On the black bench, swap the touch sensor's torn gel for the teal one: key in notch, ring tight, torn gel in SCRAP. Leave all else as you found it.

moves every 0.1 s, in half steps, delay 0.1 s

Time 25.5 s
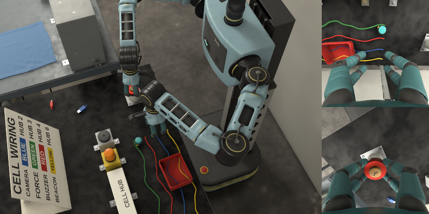C558 R465837483500600500492500400031t519477631i519524631m481525631r481474631e468769559 L488822431500600500466500594040t519528631i519472631m481472631r481528631e550777387

R502496502t500493500i500507500m500506500r500495500
Ri500505500m500503500
Rt500497500i500502500r500499500
Rr500501500
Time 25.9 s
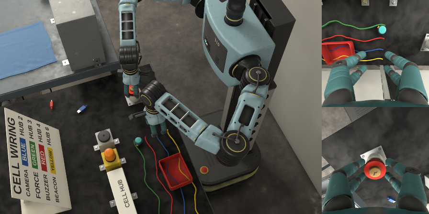C558 R465836483500600500492500400044t519470631i519530631m481530631r481469631e468768559 L489822431500600500466500594040t519528631i519472631m481472631r481528631e550777387

hold
R501498504500510500500e502494498
R500500502500542500500e502492498
R500500502500578500500
R502500502500612500500
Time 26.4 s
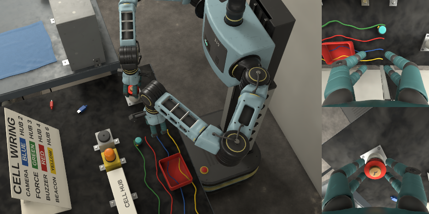C558 R465836483500600500479500402044t519470631i519530631m481530631r481470631e469768559 L489822431500600500466500594040t519528631i519472631m481472631r481528631e550777387

R503500504500634500500
R502500502500644500500e504486497
R502498502500648500500
R500498502500650500500
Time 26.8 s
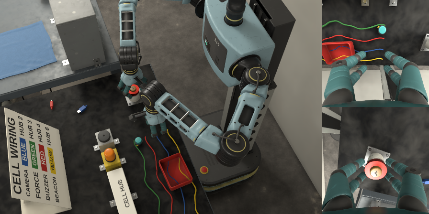C558 R465837483500600500416500445044t519470631i519530631m481530631r481470631e469766558 L489822431500600500466500594040t519528631i519472631m481472631r481528631e550777387

R502498502500650500500
R500500502500650500500e505482495
R500500502500650502500
R503500504500650502500
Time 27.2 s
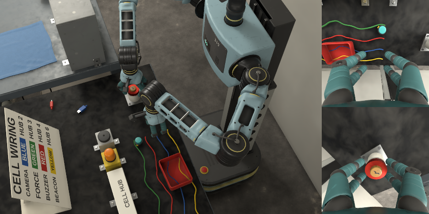C558 R465837483501600500405501531044t519470631i519530631m481530631r481470631e470763558 L489822431500600500466500594040t519528631i519472631m481472631r481528631e550777387

R502498502500650502500
R503498504500650500500e507480494
R500498502498650500500
R500500502498650500500
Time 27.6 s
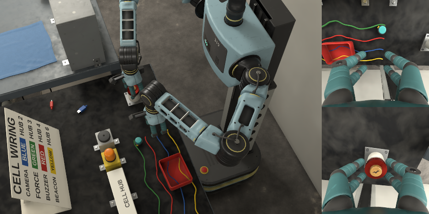C558 R465837483500600500464500593044t519470631i519530631m481530631r481470631e471760557 L489822431500600500466500594040t519528631i519472631m481472631r481528631e550777387

R502500502500650500500
R502500502500650500500e510476488
R502498502500650500500
R500498502500650500500
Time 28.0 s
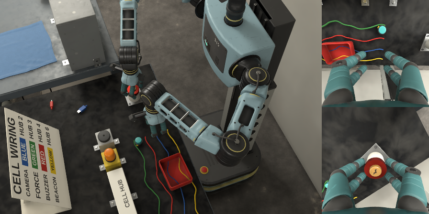C558 R465837483500600500550500587044t519470631i519530631m481530631r481470631e472756556 L488822431500600500466500594040t519528631i519472631m481472631r481528631e550778387

R502498502500650500500
R500498502500650500500
R500500502500650500500e517470482
R502500502500648498500
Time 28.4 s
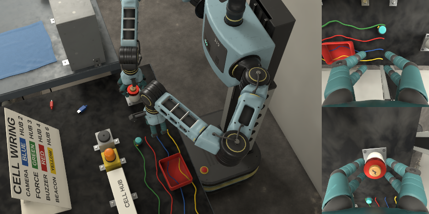C558 R465837483500600500599500515044t519470631i519530631m481530631r481470631e474752554 L489822431500600500466500594040t519528631i519472631m481472631r481528631e550777387

R502500502500648498500
R502498502500650500500
R501498504500650500500
R501498504500650500500
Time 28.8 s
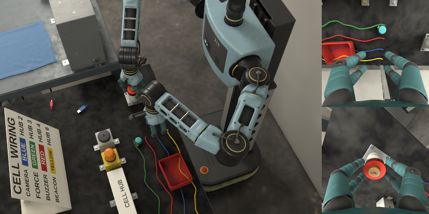C558 R465837483500600500574500433044t519470631i519530631m481530631r481470631e477746550 L489822431500600500466500594040t519528631i519472631m481472631r481528631e550777387

R503500504500646500500
R502500502500632500500e539462461
R502498502500606500500e559450441
R500498502500566500500e553458448
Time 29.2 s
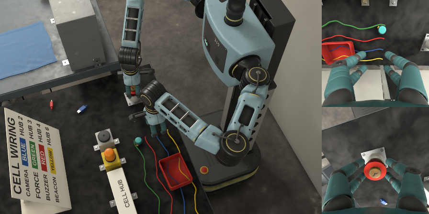C558 R465837483500600500500500400044t519470631i519530631m481530631r481470631e482741546 L488822431500600500466500594040t519528631i519472631m481472631r481528631e550777387

hold
R498498502498510500500
hold
hold
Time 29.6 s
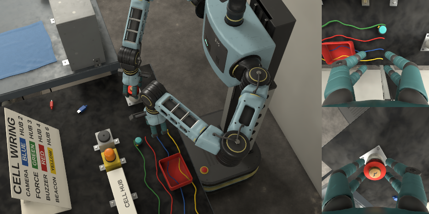C558 R465837483500600500479500402044t519470631i519530631m481530631r481470631e489735540 L489822431500600500466500594040t519528631i519472631m481472631r481528631e550777387

Rt500502500i500498500m500498500r500502500
Rt500504500i500495500m500495500r500505500
Rt500504500
Rt500504500i500495500m500496500r500505500
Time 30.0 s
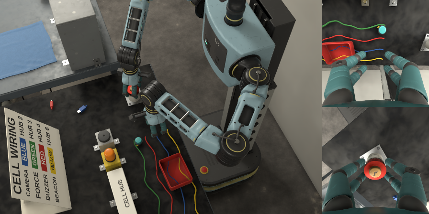C558 R465837483500600500479500402040t519472631i519528631m481528631r481472631e489735540 L489822431500600500466500594040t519528631i519472631m481472631r481528631e550777387

Rt500504500i500495500m500496500r500505500
Rt500504500m500496500r500499500
Ri500495499m500495499r500506499
Rt500509497i500485495m500484495r500517495
R502498502500498500500t500514495i500477491m500477491r500526490
R502498502500474500500i500479492m500479492r500523491
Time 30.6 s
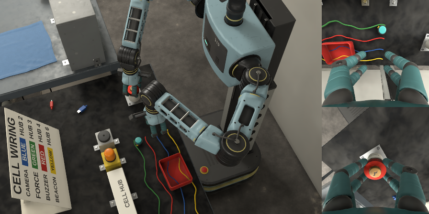C558 R465837483500600500479500402031t519476631i519523631m481524631r481475631e489735540 L489822431500600500466500594040t519528631i519472631m481472631r481528631e550777387

R502498502500442500500t500511496i500481493m500481493r500521492
R502498502500404500500t500510497r500520493
R502498502500376500500r500521493
R504498501500358500500t499512496i500478492m500478492r500524491e445554548
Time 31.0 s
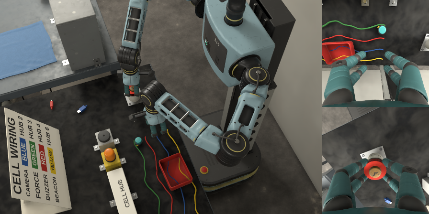C558 R465837483500600500507500400028t519478630i519522630m481523630r481476631e487737542 L489822431500600500466500594040t519528631i519472631m481472631r481528631e550777387

R502496502500352500500t499514495i500476490m500476490r500527489e442562553
R502496502500350500500t499516494i500474489m500474489r500528488
R502496502500350500500i500475489
R502496502500350500500
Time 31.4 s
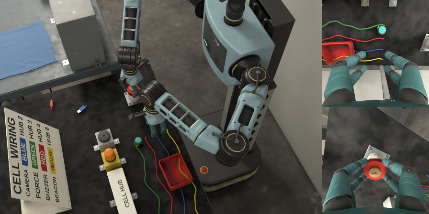C558 R465837483500600500580500440028t519477630i519522630m481522630r481476631e478745549 L488822431500600500466500594040t519528631i519472631m481472631r481528631e550777387

R502496500498350500500
R502496500498350500500
R502496500498350500500
R504496499500350500500e488526509
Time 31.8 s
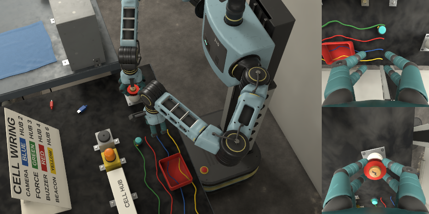C558 R465837484500600500597500524028t519478630i519522630m481522630r481476631e474751553 L488821431500600500466500594040t519528631i519472631m481472631r481528631e550777387

R504496499500350502500
R504496499500350502500
R504496499498350500500
R504496499500350500500
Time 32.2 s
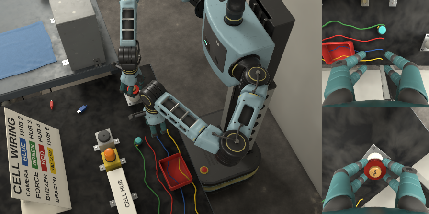C558 R465837484500600500542500591028t519478630i519522630m481522630r481476631e472756555 L488822431500600500466500594040t519528631i519472631m481472631r481528631e550777387

R506496499498350500500e493520506
R506496501500350500500
R506496501500350500500
R506496501500350500500
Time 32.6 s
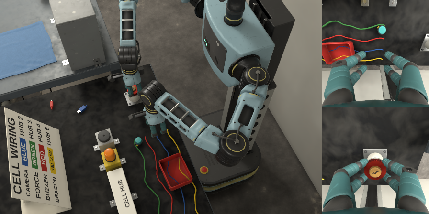C558 R464837483500600500456500590028t519478630i519522630m481522630r481477631e471760557 L488822431500600500466500594040t519528631i519472631m481472631r481528631e550777387

R506494501498350498500
R504494501500350498500t500515495i500473488r500528488e495518505
R504494501500350500500
R504494501500350500500
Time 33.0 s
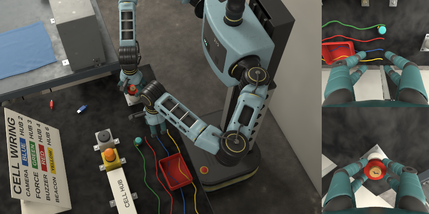C558 R464837483500600500403500522028t519478630i519522630m481522630r481477630e470763558 L488822431500600500466500594040t519528631i519472631m481472631r481528631e550777387

R505494503500350500500e496514503
R505494503500350498500
R505494503500350500500
R505494503500362500500
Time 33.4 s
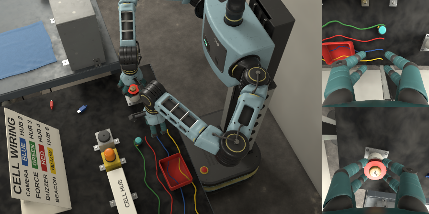C558 R465837483500600500421500438028t519478630i519522630m481522630r481477631e469766558 L488822431500600500466500594040t519528631i519472631m481472631r481528631e550777387

R505494503500376500500e499506496
R502494502500412500500
R502498502
hold
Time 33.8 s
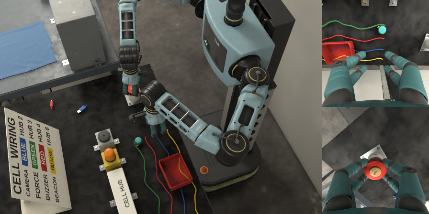C558 R465836483500600500484500401028t519478630i519522630m481522630r481477631e469767559 L489822431500600500466500594040t519528631i519472631m481472631r481528631e550777387

R502500502500496500500t499514496i500475490m500475490r500527489
Rt499509498i500482494m500482494r500520493
hold
R503496504 L501498506
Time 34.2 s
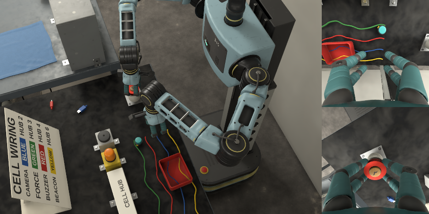C558 R465836483500600500492500400028t519477630i519522630m481522630r481476631e469767559 L488822431500600500466500594040t519528631i519472631m481472631r481528631e550777387

R500488502 L497498517
R501476504 L491500535
R501458506500502500500 L480500561
R503448522500504500500i501483494m501482494r501519494 L471502588
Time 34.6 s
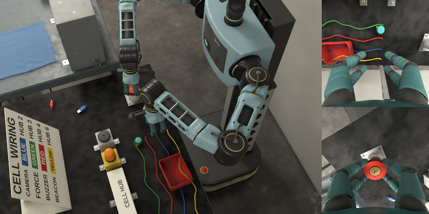C558 R465835483500600500492500400029t519477630i519522630m481523630r481476631e469767559 L488822433500600500466500594040t519528631i519472631m481472631r481528631e548777388

R502452559500512500500 L461502616
R501468602500520498500i501482493r501520493 L454502634
R501484633500530498500t500512496i501479492m501479492r501523491 L452504645
R501496645502532498500t500514496i501477491m501476491r501526490 L451506649
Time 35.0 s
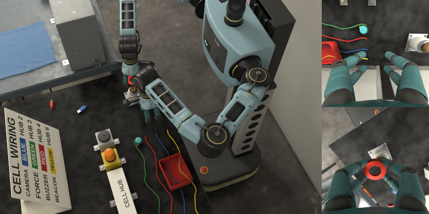C558 R465827491499600499486499401029t519477630i519522630m481523630r481476631e470764568 L482822450501600500466500594040t519528631i519472631m481472631r481528631e534777396

R503500634502530500500t500515495i501475490m501475490r501527489 L453512647
R505504611502524500500 L455522636
R505502581502518500500 L464540610
R503502553i501476490 L474554579
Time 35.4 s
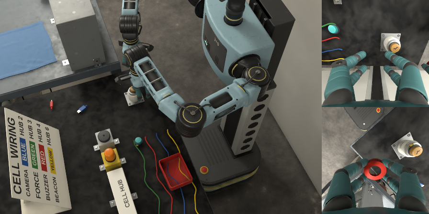C558 R465827514499600499469499405028t519478630i519522630m481522630r481476631e475765590 L473824475501600499466501594040t519528631i519472631m481472631r481528631e518777414

R503500526 L486554542
R504500509t499510497i501481493m501481493r501521492 L497544515
Rt499508498i501484494m501484494r501518494 L502526502
Ri501484494m501484494r501518494
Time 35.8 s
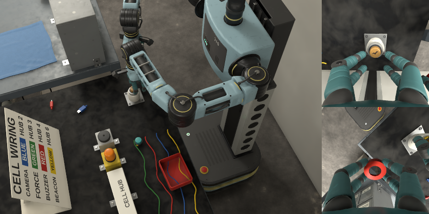C558 R465827521500600499465499406028t519477630i519522630m481522630r481476631e478767596 L469833485501600499466501594040t519528631i519472631m481472631r481528631e513781423

R502498500i501483494m501483494r501519494
Rt500509497i501483494m501482494r501519493
hold
hold
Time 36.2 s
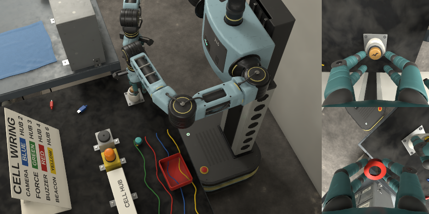C558 R465827521500600500465500406029t519477630i519522630m481523630r481476631e478767596 L469834485500600500466500594040t519528631i519472631m481472631r481528631e513782423

hold
Rt499510497i501481493m501481493r501521492
Ri501481493m501481493 L504500497
R504498497i501481493m501480493 L505500495
Ri501481493m501480493r501521493
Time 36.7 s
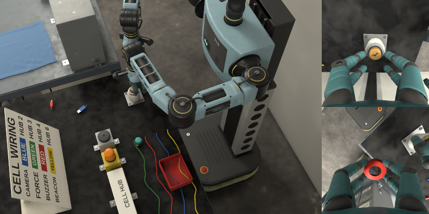C558 R465827521500600500465500406029t519477630i519522630m481523630r481476631e478767596 L469834485500600500466500594040t519528631i519472631m481472631r481528631e513782423

R503498495
hold
hold
L502498500
Lt500497500i500503500m500503500r500497500
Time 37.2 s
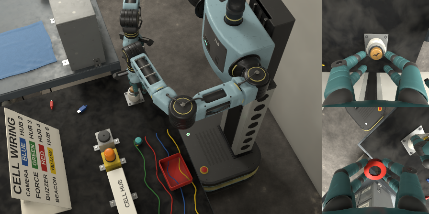C558 R465827520500600500465500406029t518477630i519522630m481523630r481476631e478767596 L469834485500600500466500594040t519528631i519472631m481472631r481528631e513782422

Lt500488500i500513500m500513500r500487500
L500498500t500488500
Lt500494500i500506500m500506500r500494500
L500498500t500496499i500506498m500506498r500494498
L502498500t500493497i500512495m500510496r500490496
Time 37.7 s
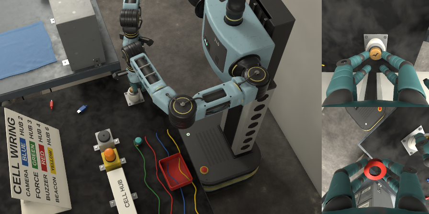C558 R465827520500600500465500406029t518477630i519522630m481523630r481476631e478767596 L469834485500600500466500594021t519519632i519481632m481482631r481518631e513782422

Lt500490496i500517493m500515494r500485494
Lm500512495r500488495
Lt500489496i500517493m500509496r500491496
L502490500i500517494m500505498r500495498
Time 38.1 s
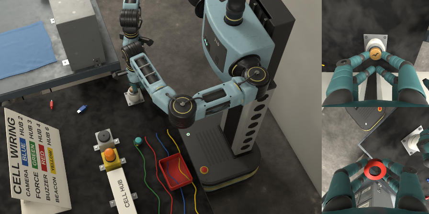C558 R465827520500600500465500406029t518477630i519522630m481523630r481476631e478767596 L469834485500600500466500594019t519518631i519482631m481493627r481507627e513781423

L504478497
L510464481
L522458457
L537464421500498500500
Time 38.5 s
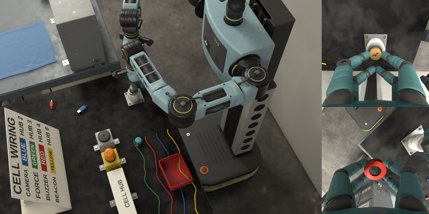C558 R465827520500600500465500406029t518477630i519522630m481523630r481476631e478767596 L469831485500600500466500594019t519517631i519482631m481494627r481506627e513780422

L551478391500496500500e560488406
L559492371500494500500
L561500363500494498500
L563504362500492498500
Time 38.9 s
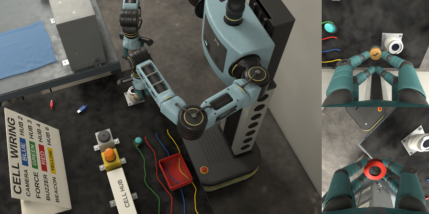C558 R465827520500600500465500406029t518477630i519522630m481523630r481476631e478767596 L476827469499600500465499594019t519517631i519482631m481494627r481506627e522778407

L563508362500492498500
L563510362498492498500
L565510362498494498500
L565508362498494498500
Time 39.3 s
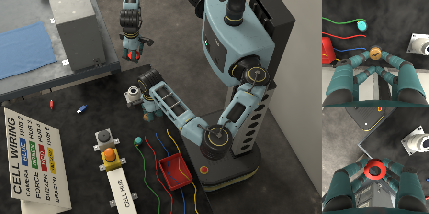C558 R465827520500600500465500406029t518477630i519522630m481523630r481476631e478767596 L486828445499600501460499592019t519517630i519482631m481494627r481506627e541779391

L565508362500492498500
L563510362
L562512365500494498500
L558516376498494498500
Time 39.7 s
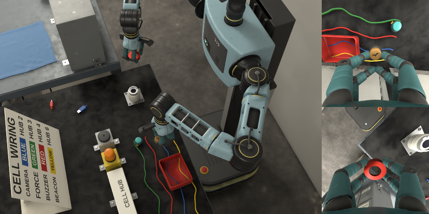C558 R465827520500600500465500406029t518477630i519522630m481523630r481476631e478767596 L497829422499600501457499590019t519517630i519482631m481494627r481506627e563781383

L553518389
L540520416498496498500
L527522443
L516518470
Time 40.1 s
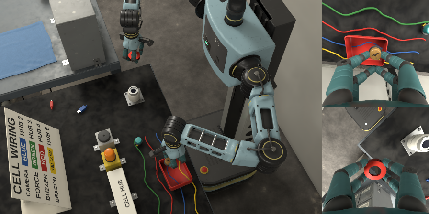C558 R465827520500600500465500406029t518477630i519522630m481523630r481476631e478767596 L505832402499600501454499589019t519517630i519482631m481494627r481506627e580781382

hold
hold
hold
hold
hold
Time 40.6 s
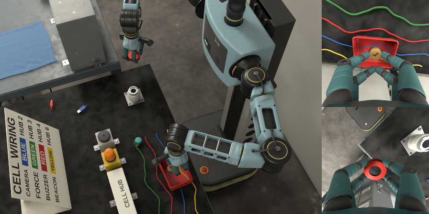C558 R465827520500600500465500406029t518477630i519522630m481523630r481476631e478767596 L507835398500600500454500589019t519517630i519482631m481494627r481506627e582781382

hold
L499498504
hold
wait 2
L502510502
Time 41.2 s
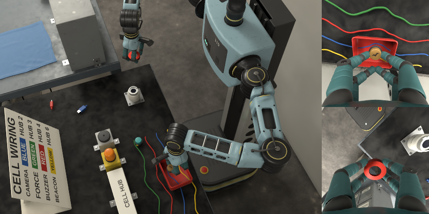C558 R465827520500600500465500406029t518477630i519522630m481523630r481476631e478767596 L507835398500600500454500589019t519517630i519482631m481494627r481506627e582781382

L502524502
L502544500
L502558498
L502556498
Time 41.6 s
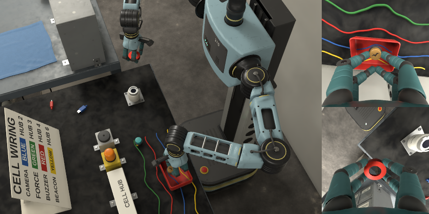C558 R465827520500600500465500406029t518477630i519522630m481523630r481476631e478767596 L507840398500600500454500589019t519517630i519482631m481494627r481506627e582782382

L504546497
L504526499
hold
L502502502
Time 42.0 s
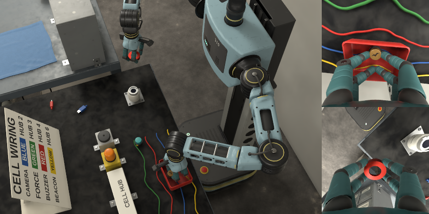C558 R465827520500600500465500406029t518477630i519522630m481523630r481476631e478767596 L507847398500600500454500589019t519517630i519482631m481494627r481506627e582783382

hold
hold
Lt500495499i500509497m500502499r500498499
Lt500499500i500499500m500501500r500501500
Lt500502500i500498500m500498500r500502500
